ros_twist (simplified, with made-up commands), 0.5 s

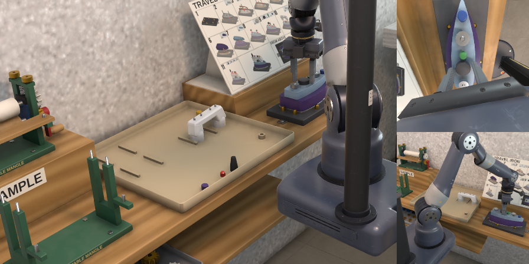R 427 -271 104, -1 0 -100, -95 -32 1, 43. Base. Camera -758 1189 850, 68 -59 -44, -68 -73 -8

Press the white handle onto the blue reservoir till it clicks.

twist: {linear: {x: -0.003, y: 0.011, z: 0.038}, angular: {x: 0.00, y: 0.00, z: 0.00}}
gripper: {position: 0.046}
cmd_vel: {linear: {x: 0.000, y: 0.000}, angular: {z: 0.000}}
